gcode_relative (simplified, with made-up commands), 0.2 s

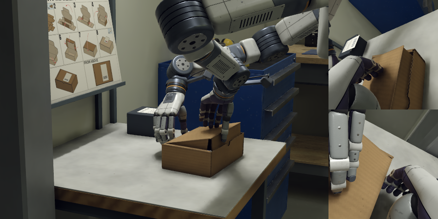R 514 13 54, -20 3 -98, 9 100 1, 61, tips 15 9 124, 21 84 125, 4 85 126, -12 85 122, -27 87 110. L 387 21 97, 10 -5 -99, -52 85 -9, 94, tips 15 7 124, 21 -103 125, 4 -101 125, -13 -102 122, -28 -98 106. Base. Camera -64 1410 477, 40 -89 -22, -91 -41 1

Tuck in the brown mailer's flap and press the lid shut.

T1 G91 G1 X0.0 Y0.0 Z0.0 A0.0 B0.0 C0.0 S60.8
T2 G91 G1 X-5.9 Y-2.8 Z-5.4 A5.8 B3.1 C5.2 S87.2
T2 M100 (index) -0.2 1.0 0.2
